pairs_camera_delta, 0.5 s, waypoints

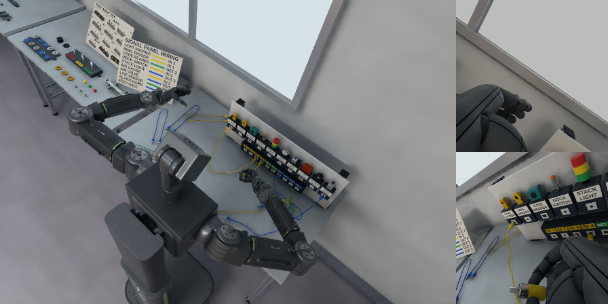R 57 103 1401, -89 -14 43, 43 -52 74, 2, tips 9 28 90, 16 47 91, 5 38 52, -8 36 47, -18 35 42. L -197 -264 1433, 92 31 24, -11 78 -61, 81, tips 13 10 103, 18 -89 104, 3 -90 105, -11 -90 102, -24 -88 86. Base. Camera 1390, 13 -60 -79

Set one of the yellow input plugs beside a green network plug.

R: position x=-10 y=+1 z=+9 rotation rx=-0.3 ry=+0.2 rz=-0.7 grip=-2 thumb thumb_x=+5 thumb_y=+6 thumb_z=-2 index index_x=+1 index_y=-5 index_z=-2 ring ring_x=+0 ring_y=+0 ring_z=+0 little little_x=+1 little_y=-1 little_z=+1 | L: position x=+1 y=+0 z=+0 thumb thumb_x=+0 thumb_y=+0 thumb_z=+0 | base forward=+0 left=-1 turn_left=+0.0
